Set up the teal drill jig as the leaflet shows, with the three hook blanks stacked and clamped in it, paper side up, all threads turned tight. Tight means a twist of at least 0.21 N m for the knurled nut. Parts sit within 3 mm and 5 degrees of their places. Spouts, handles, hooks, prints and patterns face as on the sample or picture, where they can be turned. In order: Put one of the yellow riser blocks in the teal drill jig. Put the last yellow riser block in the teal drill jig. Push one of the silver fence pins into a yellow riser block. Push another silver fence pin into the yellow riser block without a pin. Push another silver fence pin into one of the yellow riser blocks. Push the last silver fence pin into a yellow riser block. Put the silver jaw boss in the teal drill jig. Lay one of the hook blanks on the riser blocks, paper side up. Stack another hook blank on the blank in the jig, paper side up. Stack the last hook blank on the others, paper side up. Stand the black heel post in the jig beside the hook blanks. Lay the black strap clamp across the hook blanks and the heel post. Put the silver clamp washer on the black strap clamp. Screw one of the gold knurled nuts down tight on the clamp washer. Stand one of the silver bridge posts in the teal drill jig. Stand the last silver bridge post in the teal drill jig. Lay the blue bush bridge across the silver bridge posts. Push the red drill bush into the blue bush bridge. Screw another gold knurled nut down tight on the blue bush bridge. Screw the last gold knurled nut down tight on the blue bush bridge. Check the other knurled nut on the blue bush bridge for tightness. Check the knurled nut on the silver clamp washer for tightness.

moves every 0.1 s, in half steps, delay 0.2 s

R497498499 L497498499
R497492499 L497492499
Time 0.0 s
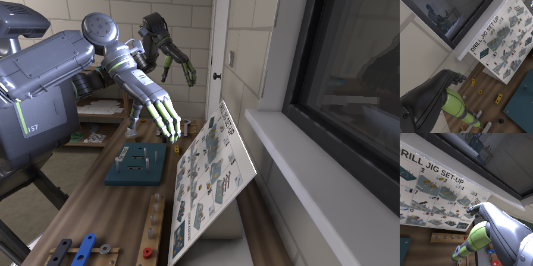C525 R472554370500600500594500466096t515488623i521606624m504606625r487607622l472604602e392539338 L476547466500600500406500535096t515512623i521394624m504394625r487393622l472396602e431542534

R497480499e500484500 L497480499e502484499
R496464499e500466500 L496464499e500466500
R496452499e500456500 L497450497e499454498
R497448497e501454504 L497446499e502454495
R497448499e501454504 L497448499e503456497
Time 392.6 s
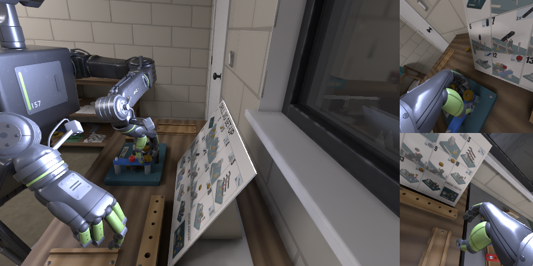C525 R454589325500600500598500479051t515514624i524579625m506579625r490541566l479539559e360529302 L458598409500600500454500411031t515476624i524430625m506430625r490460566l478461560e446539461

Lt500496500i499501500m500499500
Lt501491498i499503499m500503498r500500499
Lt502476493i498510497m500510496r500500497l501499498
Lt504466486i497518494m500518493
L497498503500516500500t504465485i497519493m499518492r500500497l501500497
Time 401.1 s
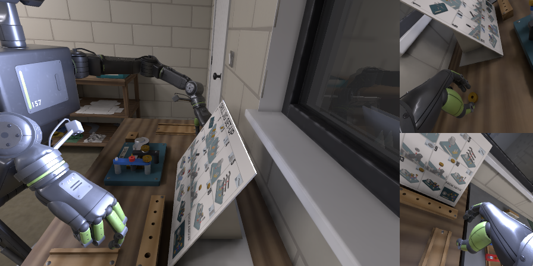C525 R454589325500600500598500479051t515514624i524579625m506579625r490541566l479539559e360529302 L505608467500600500446500584033t515478624i524429626m506429625r491460566l478461559e435546534

hold
hold
hold
L497498499
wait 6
L499504503t500503500i500496500m500496500
L499512503
L499524503t500503500
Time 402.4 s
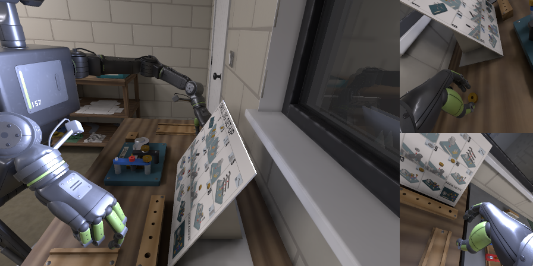C525 R454589325500600500598500479051t515514624i524579625m506579625r490541566l479539559e360529302 L505608466500600500447500584033t515478624i524429626m506429625r491460566l478461559e435546533

L499528503499498498500
L499524503
L498512501
hold
hold
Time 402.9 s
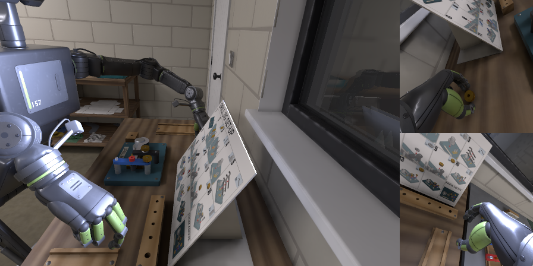C525 R454589325500600500598500479051t515514624i524579625m506579625r490541566l479539559e360529302 L505614467500600500446500584040t515481624i524425626m506425626r491460566l478461559e435549533

L498498501
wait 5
Lt500495500i500506500m500506500
L498500501
Lt500495500i500507500m500506500
Lt500496500i500507500m500506500
Lt500496500i500507500m500506500
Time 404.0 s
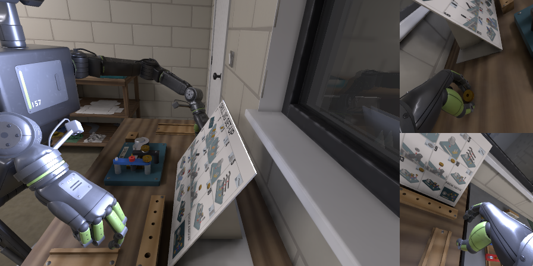C525 R454589325500600500598500479051t515514624i524579625m506579625r490541566l479539559e360529302 L505615467500600500446500584031t515477624i524431626m506431626r491460566l478461559e435549533

L498496501t500496500i500507499m500506499
L498490501t500497499i500503499m500502499
L496482499t501491497i499503498m500503498r500500498l500500499
L486466490t502485496i499505498m500505498r500500497l501500497
L474454479t502485496i499507498m500506497
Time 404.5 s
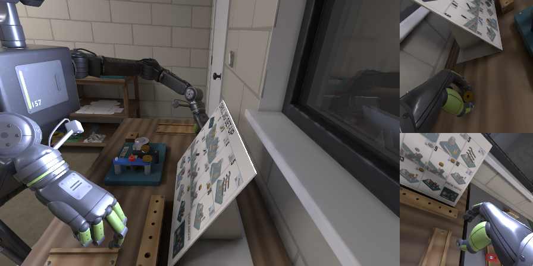C525 R455589325500600500598500479051t515514624i524579625m506579625r490541566l479539559e360529302 L505614466500600500446500584024t515475624i524437625m506435625r491460566l478461559e435549533

L455448460r500500497l501499497e498464507
L436450443501496502500m499507497r499500497
L425454435501490502500l500500498
L422460432500486500500r500500497l500500498
L422464432498480501500
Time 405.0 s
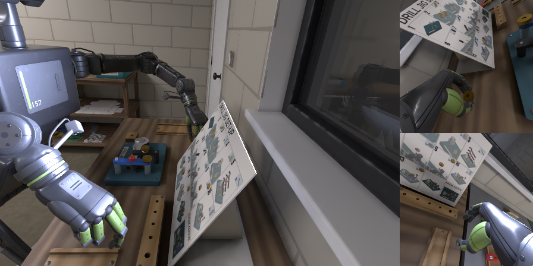C525 R454589325500600500598500479051t515514624i524579625m506579625r490541566l479539559e360529302 L494603457500600500444500583022t515473624i524437625m506435625r490460561l479460555e434542535

L422464432498474501500t501487497m500506498r500499497l500499498
L426468437500468500500
L432470443500462500500
L441474450498460501500r500499499l500499499
L448478459499462503500e529484448
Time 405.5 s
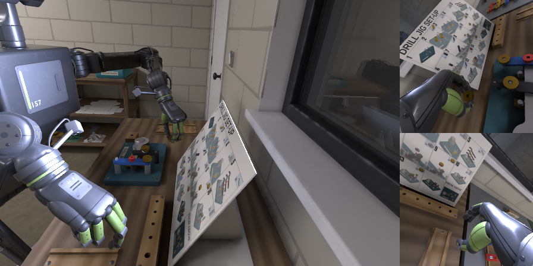C525 R454589325500600500598500479051t515514624i524579625m506579625r490541566l479539559e360529302 L473594439501600501427500568022t515473624i524437625m506436625r490459558l478459552e437536531

L455482467501462502500e529484442
L461484471500462500500i498508498r499499499l500500499e526482440
L464486476500462500500
L467488477500462500500
L470490479500462500500
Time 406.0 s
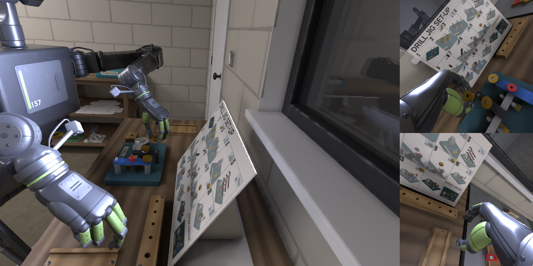C525 R454589325500600500598500479051t515514624i524579625m506579625r490541566l479539559e360529302 L460589428500600501406500534022t515473624i524437626m506436625r490458556l478458551e445531513

L471492482501462502500
L471492482501464502500
L471494482500464500500
L473496482500462500500e506488430
L470496481500462500500e499464429
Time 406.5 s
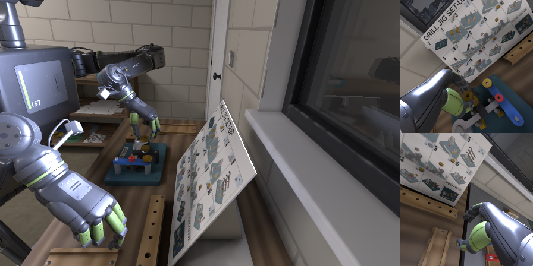C525 R454589325500600500598500479051t515514624i524579625m506579625r490541566l479539559e360529302 L453587423500600501400500504022t515474624i523437626m506436625r489458556l478458551e449530499

L468498481500462500500e492450427
L468500479500464500500e487454424
L464500476500462500500e484464423
L461504471500462500500e481474418
L455510467500466500500e481492420
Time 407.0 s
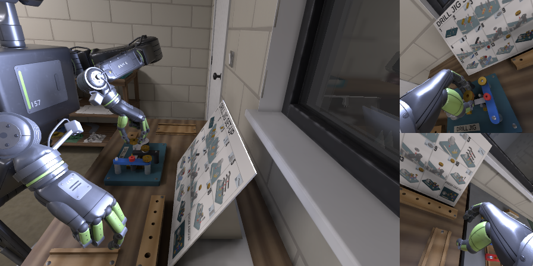C525 R454589325500600500598500479051t515514624i524579625m506579625r490541566l479539559e360529302 L444587416500600501406500465022t515474624i523437626m506436625r489458556l478458551e447520476

L455512467500472500500e489526430
L461516473501482502500e498550450
L473518482e497540465
L484514491498498501500e497526480
L491508499e502522495
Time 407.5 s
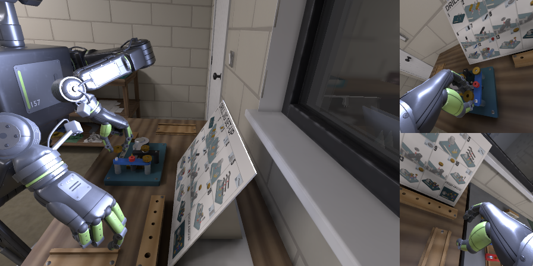C525 R454589325500600500598500479051t515514624i524579625m506579625r490541566l479539559e360529302 L434591408499600501416500446022t515474624i523437626m506436625r489458556l478458551e444524462

Le501514497
L499500503
hold
hold
hold
hold
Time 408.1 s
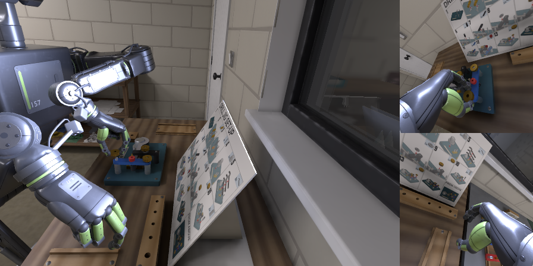C525 R454589325500600500598500479051t515514624i524579625m506579625r490541566l479539559e360529302 L433593407499600500416499446022t515474624i523437626m506436625r489458556l478458551e445528459

hold
hold
hold
L499498504
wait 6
L497500503499500498500
L498502505499500496500
L498504505499500496500e502512499
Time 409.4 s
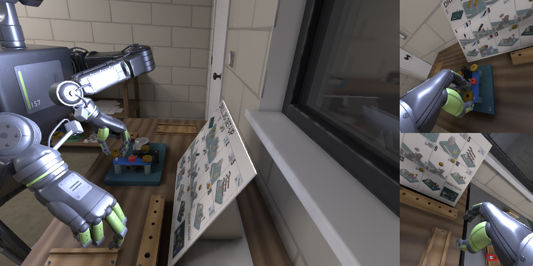C525 R454589325500600500598500479051t515514624i524579625m506579625r490541566l479539559e360529302 L433593408499600500416500446022t515474624i523437626m506436625r489458556l478458551e445528460

L499504504497500497500e502518499
L499506503497500497500e502522499
L499506503e501524497
L497504503e502518499
L499502503t500486497m500505499r500499499
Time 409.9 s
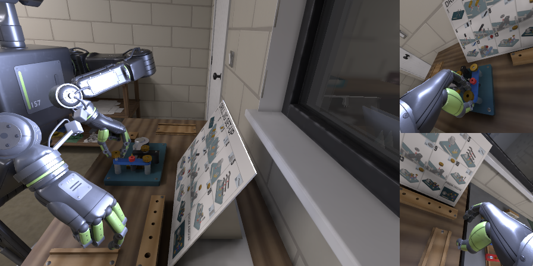C525 R454589325500600500598500479051t515514624i524579625m506579625r490541566l479539559e360529302 L433595408502600499416501446022t515474624i523437626m506436625r489458556l478458551e445532460

L499506503
hold
L499500503
hold
Lt503487496m500507497
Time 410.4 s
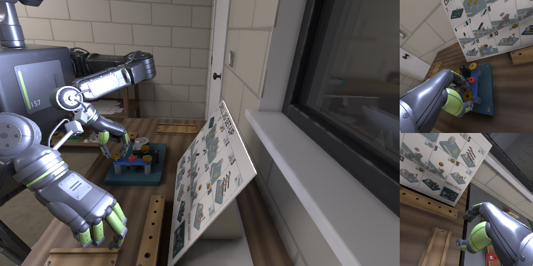C525 R454589325500600500598500479051t515514624i524579625m506579625r490541566l479539559e360529302 L433596408502600499416501446022t513473624i523437626m506435626r490457556l478458551e446534460

hold
L497498503
L497500503
L499502503500504500500
L498502501500522500500
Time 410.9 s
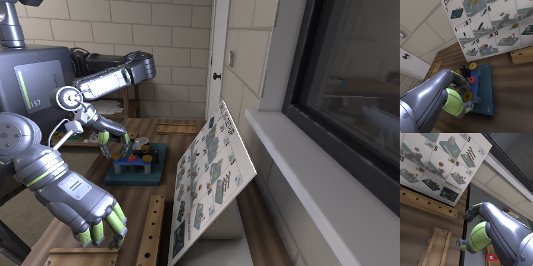C525 R454589325500600500598500479051t515514624i524579625m506579625r490541566l479539559e360529302 L433597408502600499416501446022t514473624i524436626m506436625r490457556l478458551e446534460

L498500501500546500500e508508525
L498498501500574500500
L498498501498596501500
L498498501498606501500
L496498501498606501500t501487497i499509497m500505498
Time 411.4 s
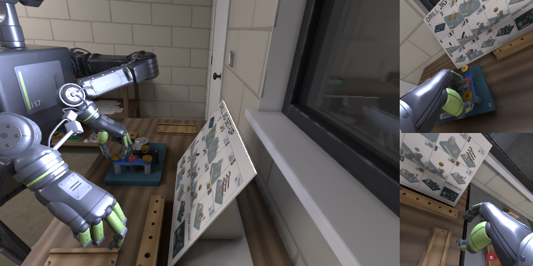C525 R454589325500600500598500479051t515514624i524579625m506579625r490541566l479539559e360529302 L433597408501600498401501485022t515473624i523436626m506436625r490457556l478458551e447534466

L496498501500606500500e504482604
L496498499500606500500
L494498500498604501500e490484590
L494500502498600501500
L494498502498584501500
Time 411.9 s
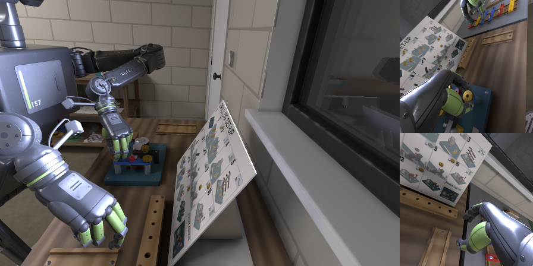C525 R454589325500600500598500479051t515514624i524579625m506579625r490541566l479539559e360529302 L433597408499600499440500580022t514473624i524437625m506435625r490457556l478458551e449528496

L494498502498566501500
L496498501498558501500
L496498501498554501500t504487497
L496498501498554501500
L498500501498554501500e508548506
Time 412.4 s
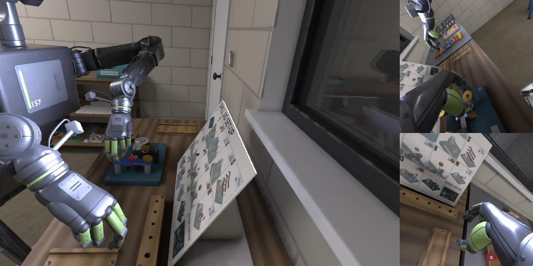C525 R454589325500600500598500479051t515514624i524579625m506579625r490541566l479539559e360529302 L433597408498600499495501600022t513473624i524437625m506435625r490457556l478458551e447522502

L496500501500554500500e513586506
L496500501500556500500e512596498
L496500501500572500500e511588475
L494500502500592500500
L494500502500604500500t500486497m501503500
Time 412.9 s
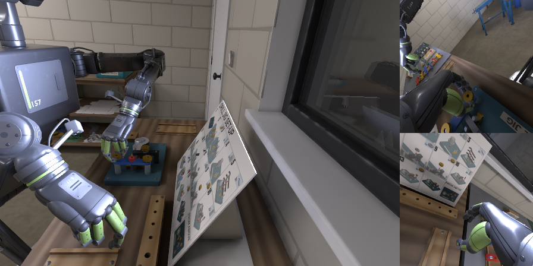C525 R454589325500600500598500479051t515514624i524579625m506579625r490541566l479539559e360529302 L433597408497600500544501590022t516474624i524437625m506436625r490457556l478458551e449535503

L495500504500608500500
L495500504500608500500e501514396
L495500504502608499500
L495500504502592499500e491486412
L497500503502568499500
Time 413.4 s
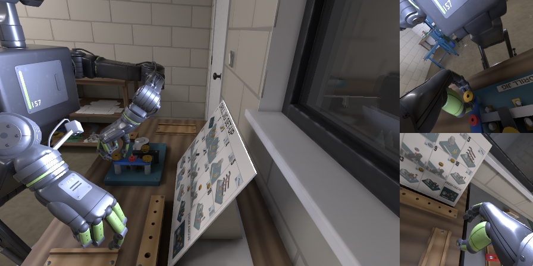C525 R455589325500600500598500479051t515514624i524579625m506579625r490541566l479539559e360529302 L433597408498600501599502516023t516474624i524437625m507436625r490457556l478458551e450546484

L497500503502540499500
hold
hold
L497500503
Lt499487497i499506498
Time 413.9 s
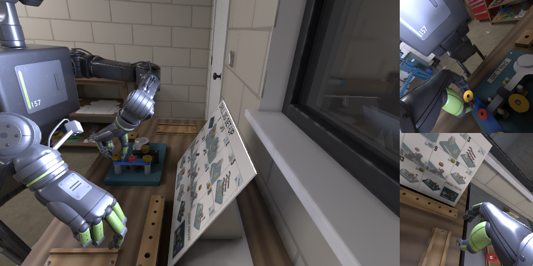C525 R454589325500600500598500479051t515514624i524579625m506579625r490541566l479539559e360529302 L432597408499600502596502474022t516475624i524437625m507437625r490457556l478458551e448544470

Lt500495499i499503499m500501499
L497500503502498499500t500501500i500499500m500499500
Lt500503500i500497500m500497500
L497500503501496497500t500504500i500496500m500495500
L499498504499480498500e503498516
L499496504500458500500m500498500
L499498504500430500500t500499500i500497500m500498500r500501502l500501501e509500563
L499498504499408498500t499497500r501504503l501502505
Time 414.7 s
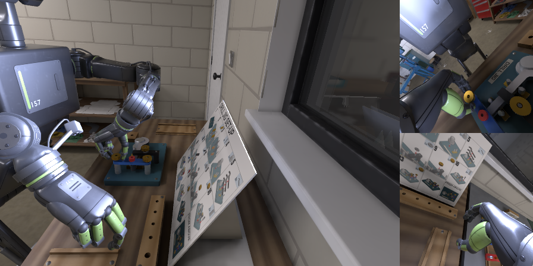C525 R454589325500600500598500479051t515514624i524579625m506579625r490541566l479539559e360528302 L432597408499600502599501485032t516479624i524433625m507432625r490457556l478458551e449544474

L499494504499396498500r500502506l501501504e504490598
L499494503497394499500r500501504l501502504
L499496503498396501500r500500503l501501504e494472587
L498496501498398501500r500500502l500501504e490444569
L498494501499412498500r500500502l500500503
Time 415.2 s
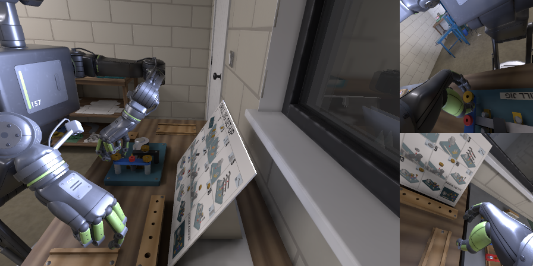C525 R454589325500600500598500479051t515514624i524579625m506579625r490541566l479539559e360529302 L432597408499600502581500559032t515477624i524430625m507430625r490460561l478460555e450542493

L496496501497428499500r500500502e489432523
L497496503498438501500r500500502
L497496503501442502500r500500502e494466502
L497498503501440502500e501514508
L499500503500436500500e506554506
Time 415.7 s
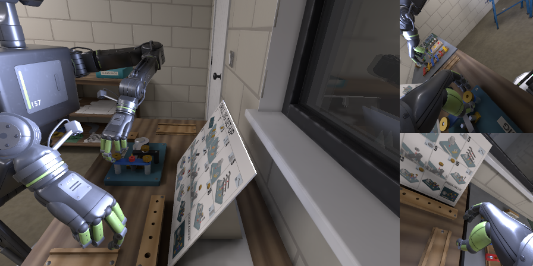C525 R454589325500600500598500479051t515514624i524579625m506579625r490541566l479539559e360529302 L432597408499600500518501598031t515477624i524430625m507430625r490460564l478461559e447526504

L501498502499434498500e508564493
L500496500499424498500
L500498500500412500500
L499498498500402500500e512516418
L499498498502396499500
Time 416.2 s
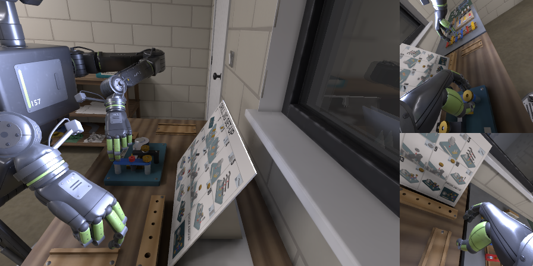C525 R455589325500600500598500479051t515514624i524579625m506579625r490541566l479539559e360528302 L432597408499600499450500587032t515477624i524430625m507429625r490460566l478461559e449537499

L498500501502394499500
Re503498501 L499500503504394499500e492502384
L499502503504394499500e484460385
L499502503504394499500e477450396
L501498502502406499500
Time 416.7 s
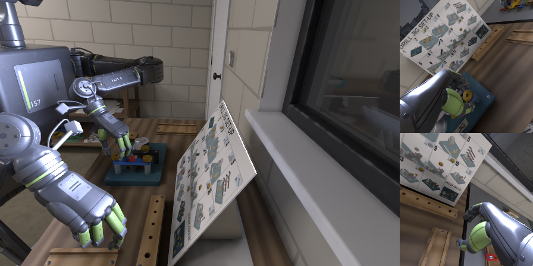C525 R454589325500600500598500479051t515514624i524579625m506579625r490541566l479539559e360528302 L432597408500600499400500509032t515477624i524430625m507430625r490460566l478461559e449537471

L499500503502428499500
L499500504500456500500
L499500504500482500500
hold
hold
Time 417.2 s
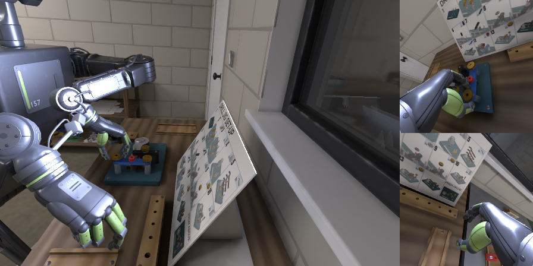C525 R454589325500600500598500479051t515514624i524579625m506579625r490541566l479539559e360528302 L433597408501600500415501447032t515477624i524430625m507430625r490460566l478461559e446537460

Lt500499500i500501500m500501500
Lt500495500i500505500m500505500
Lt500495500
Lt500495500i499500500m500502500
Lt500496499i499502499m499502499
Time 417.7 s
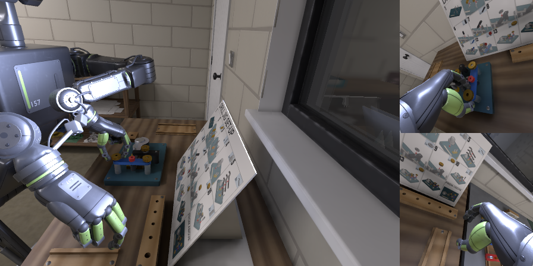C525 R454589325500600500598500479051t515514624i524579625m506579625r490541566l479539559e360528302 L433597408501600500416501446029t515475624i524432625m507431625r490460566l478461559e446538460

Lt501490497i499505499m499505498r500499498l501499498
Lt501484495i499509498m499508497r500500497
L499498503500514500500m500508497r500500497l501500497
L499498503500536500500t501484496i499510498m500509497r500500497l500500498
L499498503500562500500r500500497l500500498e506452530
L499498503500588500500r500500497l500500498e509436550
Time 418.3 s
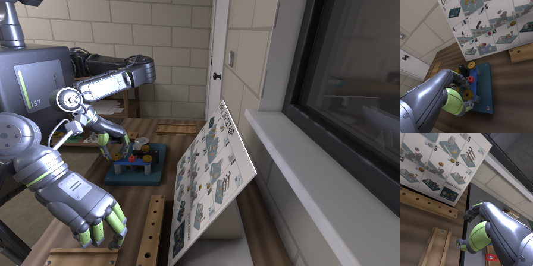C525 R454589325500600500598500479051t515514624i524579625m506579625r490541566l479539559e360528302 L433597408501600500414500450023t515471624i524433625m506433625r490460563l479460557e446537460

L497498503500602500500t501484495i499508497r500500497l501499498
L497498503499606503500t501485496i499507498m500507498l501499498e516490596
Re502510499 L497498503499606503500t500487496r500499498l500499498
L496498501498606501500r500499498l500500498
L496498501499604498500l500499498e495488597
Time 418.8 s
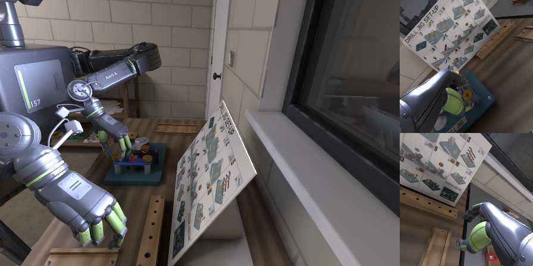C525 R454589325500600500598500479051t515514624i524579625m506579625r490541566l479539559e360528302 L433598408500600500404500526022t515471624i524434625m506434625r490460559l479460554e449528477

L496498501500602500500r499499499
L496498501498592501500e487476555
L496498501496572501500
L496498501498560501500t501486496r500498499
L496498501500556500500
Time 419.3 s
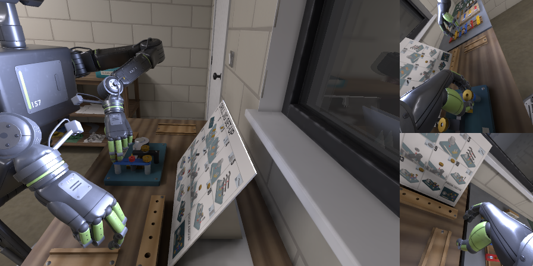C525 R454589325500600500598500479051t515514624i524579625m506579625r490541566l479539559e360529302 L433598408500600501470500595022t515472624i524435625m506434625r490458557l479458551e447522501

L496498501498554501500
L498498501498552501500e506530506
L498498501500552500500e515574518
L496498501500552500500e515590512
L496498501500560500500e513604500
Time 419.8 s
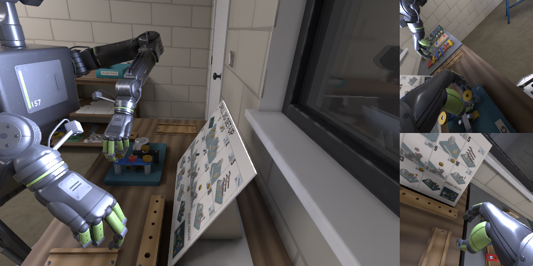C525 R454589325500600500598500479051t515514624i524579625m506579625r490541566l479539559e360529302 L433598408500600500514500599022t515472624i524435625m506435625r490457556l479458551e446520501

L496500501500580500500
L496500501500596500500t500486496i499505498m501505498
L496500501500604500500
L496500501500608500500
L496498501503610501500t499483495i499506498m500505498
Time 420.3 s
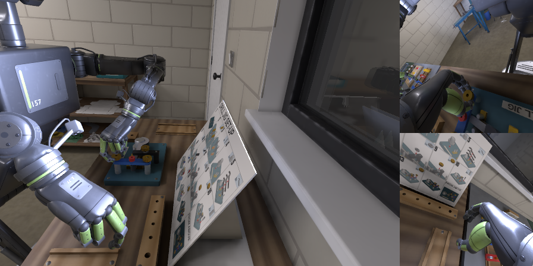C525 R455589325500600500598500479051t515514624i524579625m506579625r490541566l479539559e360529302 L433597408500600500572500570022t516473624i524435625m506435625r490457556l479458551e450542497

L496498501503604501500e494496401
L496498501500582500500i499507498m500506498
L497498503500558500500t499483495e492490446
L495498504502530499500
hold
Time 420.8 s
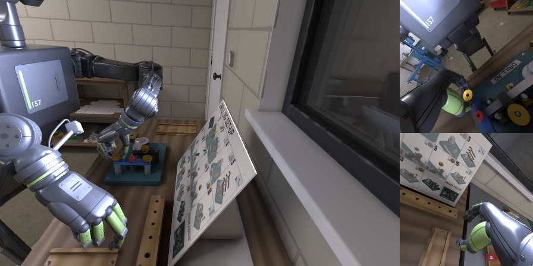C525 R454589325500600500598500479051t515514624i524579625m506579625r490541566l479539559e360529302 L433598408499600499598501482022t516472624i524435625m507435625r490457556l479458551e449544472

hold
L497498503502502499500
hold
hold
Lt499489497i499505499m500504499
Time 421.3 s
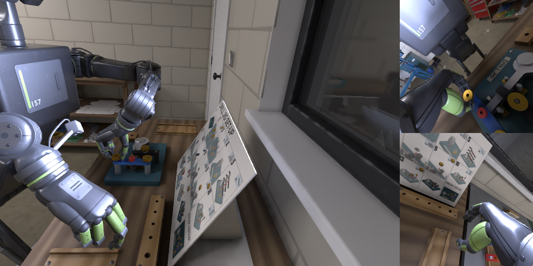C525 R455589325500600500598500479051t515514624i524579625m506579625r490541566l479539559e360529302 L433598408499600500596501474022t516472624i524435625m507435625r490457556l479458551e449544471

L497498503500498500500t500497500i500501500m500501500
L497498503500496500500t500502500i500498500m500498500
L497498503501492497500t500503500i500497500m500496500
L498498505501476497500i500497500m500497500
L498498505500454500500i500499500e507502538
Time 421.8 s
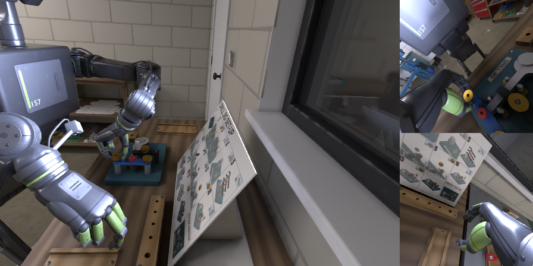C525 R454589325500600500598500479051t515514624i524579625m506579625r490541566l479539559e360529302 L433597407499600500597501475026t516475624i525433625m507434625r490457556l479458551e449544471

L499496504500426500500
L499496504500406500500e506492587
L498496505500396500500m500499500
L497496503500394500500t499500500i499499500r500501502l500502503
L498494501498398501500m500499500r500502506l500502505e492470577
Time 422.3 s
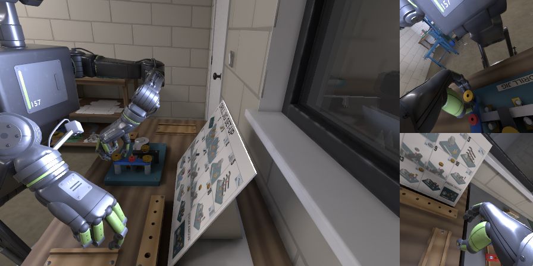C525 R455589325500600500598500479051t515514624i524579625m506579625r490541566l479539559e360529302 L433597408500600500593500536030t516476624i525432625m507432625r490457556l479458551e450543485

L498496501498406501500r500501504l500501504e490444558
L498496501500418500500i500499500r500503504l500500502
L496496501500430500500r500502504l500500502e489430518
L496496501498438501500
L497496503498442501500e492466503
